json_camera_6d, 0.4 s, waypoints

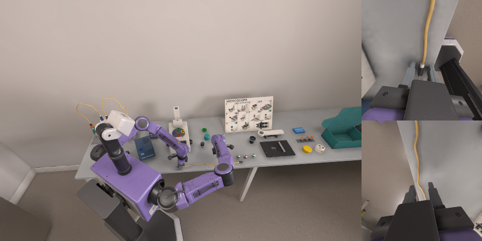R 290 280 1295, 20 71 68, -7 -68 73, 34. L -4 354 1345, -8 73 68, 3 68 -73, 34. Base. Camera 1185, -6 -73 -68
{"right": {"position": [0.290, 0.280, 1.295], "rotation": [-0.978, 0.188, 0.087, -0.065, -0.678, 0.733], "gripper": 0.034}, "left": {"position": [-0.004, 0.354, 1.345], "rotation": [0.996, 0.035, 0.079, 0.033, 0.684, -0.728], "gripper": 0.034}, "base": [0.000, 0.000, 0.000]}

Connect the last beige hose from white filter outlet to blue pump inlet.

{"right": {"position": [0.291, 0.280, 1.295], "rotation": [-0.978, 0.188, 0.086, -0.065, -0.677, 0.733], "gripper": 0.034}, "left": {"position": [-0.003, 0.355, 1.347], "rotation": [0.996, 0.035, 0.079, 0.034, 0.685, -0.727], "gripper": 0.001}, "base": [0.000, 0.000, 0.000]}
